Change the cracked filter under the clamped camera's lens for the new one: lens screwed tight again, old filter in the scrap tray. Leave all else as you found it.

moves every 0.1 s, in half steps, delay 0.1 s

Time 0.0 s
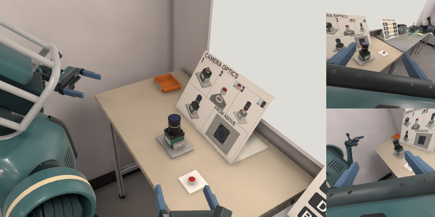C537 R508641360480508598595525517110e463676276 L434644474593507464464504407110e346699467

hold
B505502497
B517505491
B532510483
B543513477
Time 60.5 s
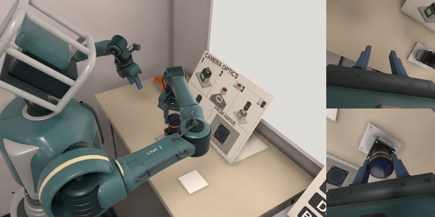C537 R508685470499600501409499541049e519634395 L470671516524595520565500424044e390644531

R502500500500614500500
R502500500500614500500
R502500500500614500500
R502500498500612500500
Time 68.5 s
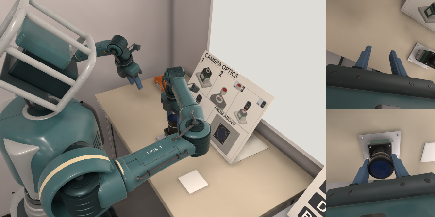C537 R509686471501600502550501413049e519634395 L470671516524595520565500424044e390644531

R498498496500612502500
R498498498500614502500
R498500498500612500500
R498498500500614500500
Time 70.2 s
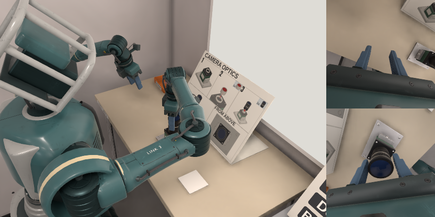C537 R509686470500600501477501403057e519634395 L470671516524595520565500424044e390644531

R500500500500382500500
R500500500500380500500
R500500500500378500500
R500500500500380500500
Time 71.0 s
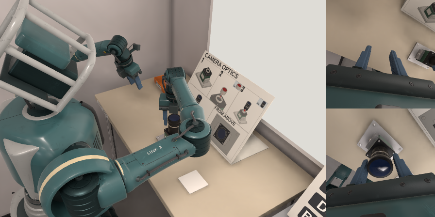C537 R509686470500600501600500497057e519634395 L470671516524595520565500424044e390644531

R500500500500382498500
R500500500500382498500
R500500500500380500500
R500500500500378500500
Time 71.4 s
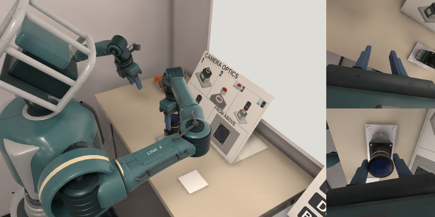C537 R509686470501600501565498576057e519634395 L470671516524595520565500424044e390644531

R500500500500382500500
R500500500500380500500
R500500500498382500500
R500500500498380500500
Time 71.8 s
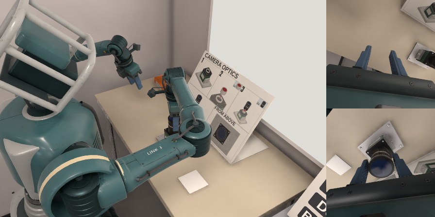C537 R509686470500600502481498598057e519635395 L470671516524595520565500424044e390644531

R500500500500380500500
R500500500500388500500
R500500500500428500500
hold
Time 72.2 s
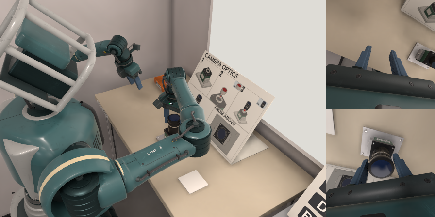C537 R509686470500600501412499548057e519635395 L470671516524595520565500424044e390644531

R500500500500496500500
hold
hold
R500500500500518500481
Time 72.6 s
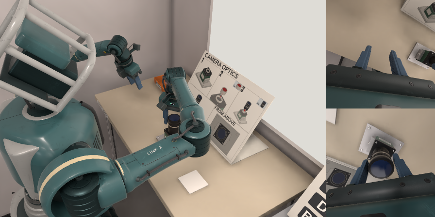C537 R509686470500600501408499538057e519635395 L470671516524595520565500424044e390644531

R500498500500540500500
R500498500500566500500
R502498500500590500500
R502498500500600498500
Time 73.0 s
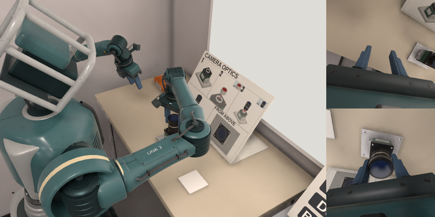C537 R508686470499600501427499568049e519635395 L470671516524595520565500424044e390644531

R504498500500602498500
R504498500500600500500
R504498500500602500500
R504498500500602500500
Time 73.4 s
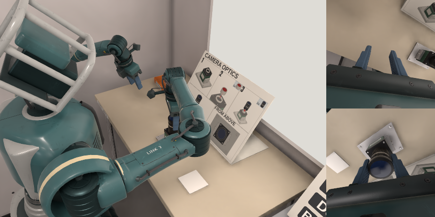C537 R508686470500600501493499600049e519634395 L470671516524595520565500424044e390644531

R504498498500602500500
R504498498500602500500
R504498498500600500500
R504498498500592500500
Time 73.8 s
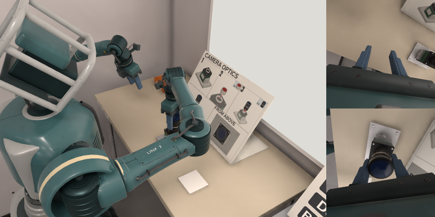C537 R508686471500600502564499577049e519634395 L470671516524595520565500424044e390644531

R504498496500582500500
R504498496500574500500
R502498496500566500500
R502498496500560500500
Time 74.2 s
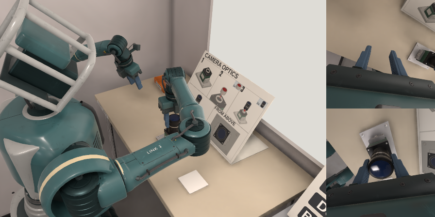C537 R508686471500600502595499530049e519634395 L470671516524595520565500424044e390644531

R502498496500550500500
R502498498500532500500
hold
hold
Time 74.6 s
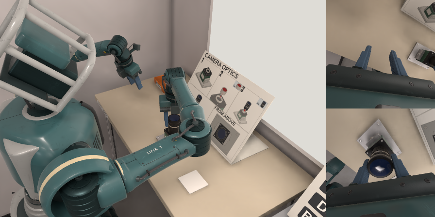C537 R509686470500600502600500503050e519634395 L470671516524595520565500424044e390644531

R500498502500504500540
hold
hold
hold
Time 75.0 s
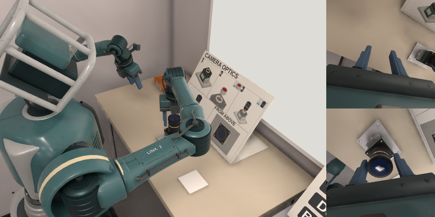C537 R509685470501600502600499502065e519634395 L470671516524595520565500424044e390644531

hold
hold
hold
hold
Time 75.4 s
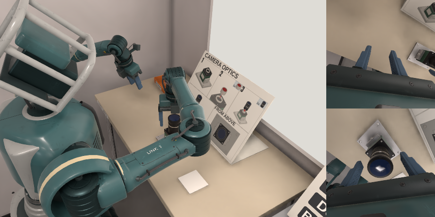C537 R509686470500600502600500502089e519634395 L470671516524595520565500424044e390644531

R500498500
R500484500
R500466500
R500444498
R500430496
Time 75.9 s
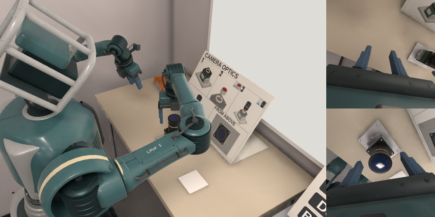C537 R509681470500600502600500502089e519632395 L470671516524595520565500424044e390644531

R495428490512502495500e510470477
R490434483523502488500e522478456
R490448475529500485500e529480437
R490460475531500485500e527486437
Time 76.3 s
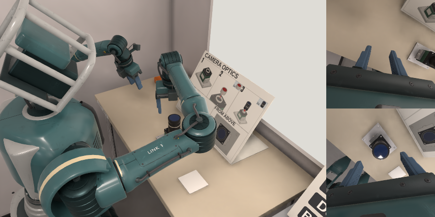C537 R507666467506599513600494500089e521626390 L470671516524595520565500424044e390644531

R490472479525500488500
R493480487515500493500
R497490494508500497500
R500498498
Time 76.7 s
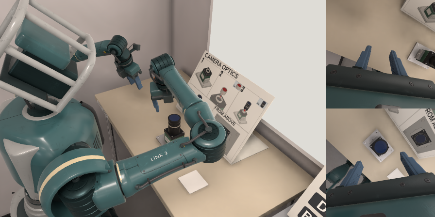C537 R505660463514595529599486499089e525623380 L470671516524595520565500424044e390644531

hold
hold
hold
hold
